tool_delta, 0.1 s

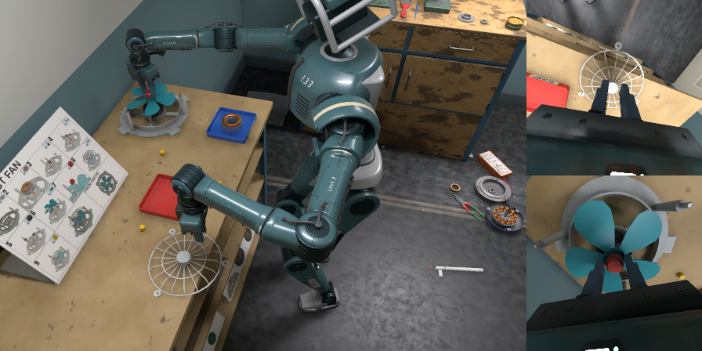R -438 956 1257, -1 100 -1, 83 0 -56, 35. L -178 916 610, 0 100 0, -12 0 -99, 20. Base. Camera 1065, -1 75 66, 100 2 0

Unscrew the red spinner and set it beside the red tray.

R500500500500500543500 B500500500
